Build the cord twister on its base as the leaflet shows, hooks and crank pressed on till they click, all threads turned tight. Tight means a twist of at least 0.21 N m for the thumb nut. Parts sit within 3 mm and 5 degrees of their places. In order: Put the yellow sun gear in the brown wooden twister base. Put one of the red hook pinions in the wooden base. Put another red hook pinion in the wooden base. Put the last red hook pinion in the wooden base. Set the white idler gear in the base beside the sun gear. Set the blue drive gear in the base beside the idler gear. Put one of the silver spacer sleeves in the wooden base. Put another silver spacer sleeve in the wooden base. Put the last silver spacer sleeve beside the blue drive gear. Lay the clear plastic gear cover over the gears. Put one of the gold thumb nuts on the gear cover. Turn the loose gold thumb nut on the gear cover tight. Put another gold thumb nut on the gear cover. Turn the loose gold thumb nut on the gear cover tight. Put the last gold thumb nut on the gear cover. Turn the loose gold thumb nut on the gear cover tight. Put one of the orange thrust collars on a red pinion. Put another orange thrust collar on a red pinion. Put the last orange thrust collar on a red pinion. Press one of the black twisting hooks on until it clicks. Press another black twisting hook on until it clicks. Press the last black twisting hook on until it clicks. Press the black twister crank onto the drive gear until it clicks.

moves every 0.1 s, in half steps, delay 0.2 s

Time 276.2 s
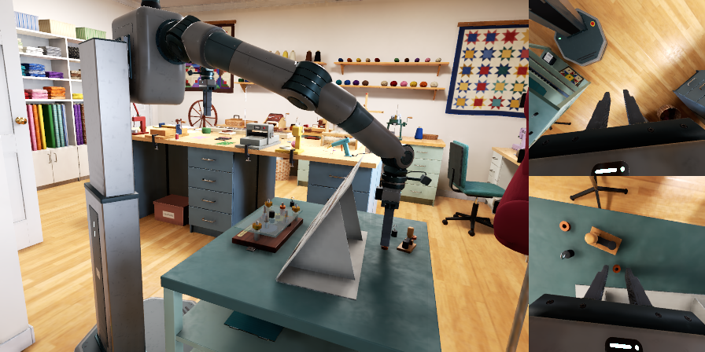C514 R599606483500600500461500408040e528494465 L429529678500600500453500588031e357435715

hold
hold
R498498499500502500460
hold
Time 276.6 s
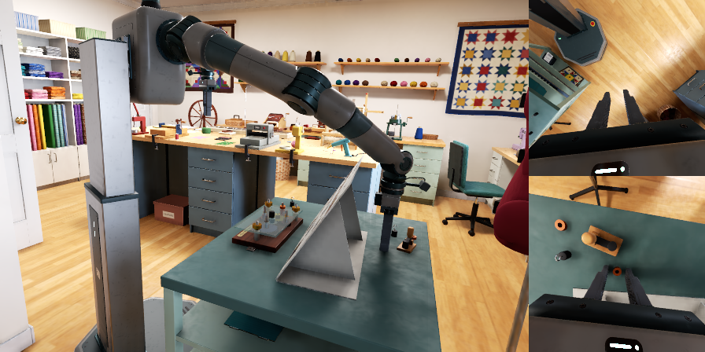C514 R599610484500600500461500408040e529496467 L429529678500600500453500588031e357435715

hold
R497496501
hold
hold
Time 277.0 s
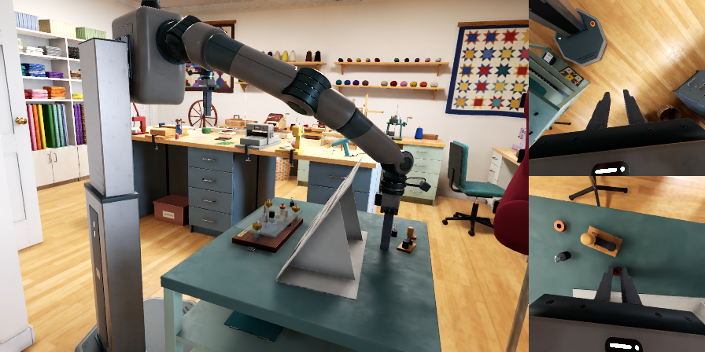C514 R599610483500600500460500408018e529497468 L429529678500600500453500588031e357435715

R496470500
R493440501
R490408502
R484394505500502500500
R481380506
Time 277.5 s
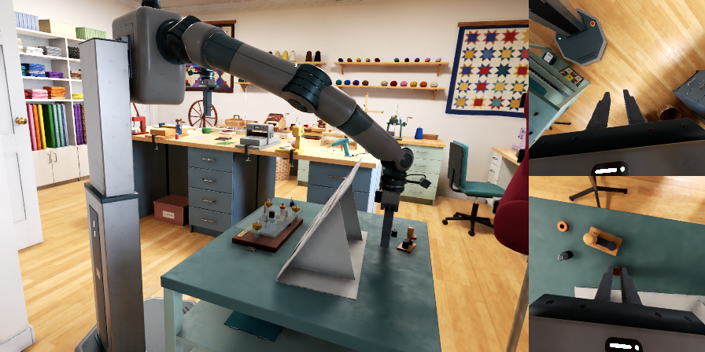C514 R599606483500600500460500408018e528493465 L430529678500600500453500588031e357435715

R479376507502504501500
R476372508502504501500
R473372509501506503500
R472370511501506503500
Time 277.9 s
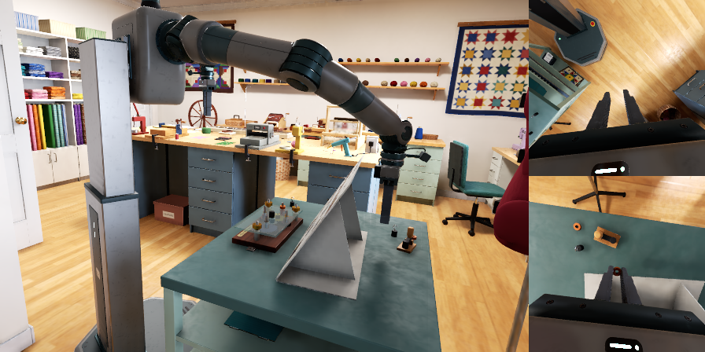C514 R597586484501600499459500409018e525480455 L429529678500600500453500588031e357435715

R470372510501506503500
R468372511502506501500
R465374512502506501500
R462376514499506502500
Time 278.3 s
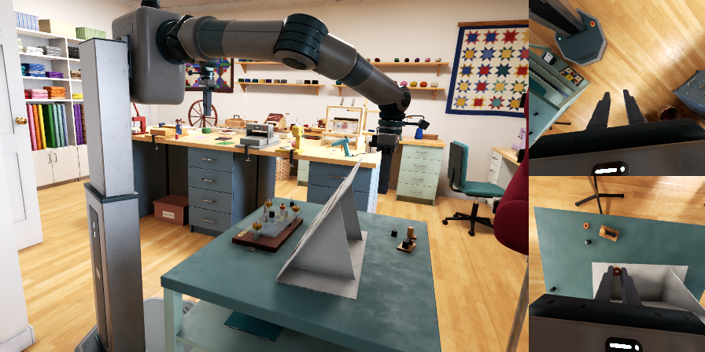C514 R592564486501600500456500410018e521469447 L429529678500600500453500588031e358435715

R454384517499508502500
R437408522499512502500
R419436529502516501500
R405478533502518501500
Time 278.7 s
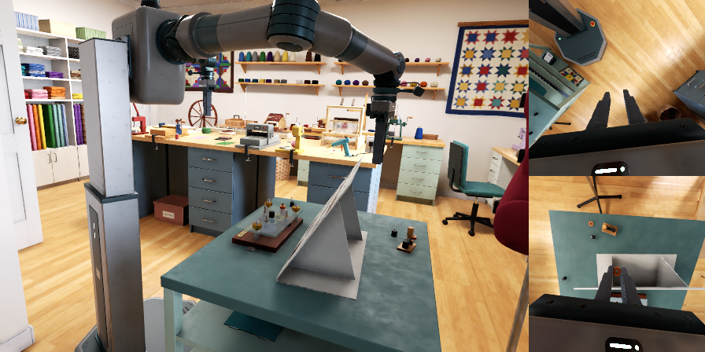C514 R586543488501600499452500412018e515461442 L429529678500600500453500588031e358435715

R397514536501520503500
R400550535501520503500
R407574534501518503500
R412588532502516501500
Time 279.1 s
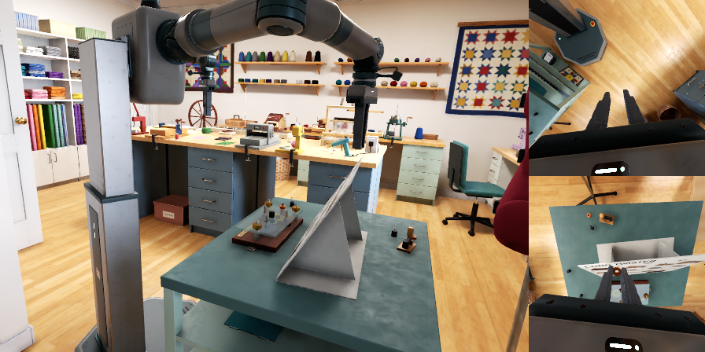C514 R571536493501600499443500418018e509454436 L429529678500600500453500588031e358435715

R415592531502516501500
R416594530502516501500
R416594530502516501500
R416592530500516500500
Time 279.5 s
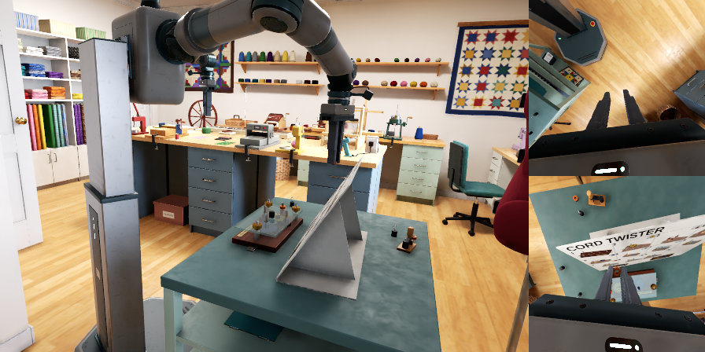C514 R556551499500600499434500424018e508453435 L429529678500600500453500588031e358435715

R416592530500516500500
R419590529500516500500
R421588528502516501500
R429580525502514501500
